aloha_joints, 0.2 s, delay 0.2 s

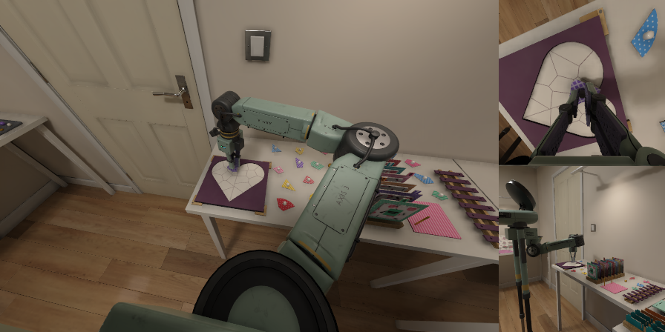R joints 36 100 -88 109 -79 89 4, 670 157 49, 0 0 -100, 94 -35 0, 10. Torso joints 611. Base. Head 10 48. Camera 234 14 539, 66 12 -74, 17 -98 0
[0.624, 1.753, -1.528, 1.903, -1.387, 1.551, 0.067, 0.08, 0.611, 0.000, 0.000, 0.000, 0.175, 0.836]

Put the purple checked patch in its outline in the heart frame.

[0.625, 1.748, -1.533, 1.906, -1.393, 1.545, 0.067, 0.05, 0.611, 0.000, 0.000, 0.000, 0.174, 0.836]
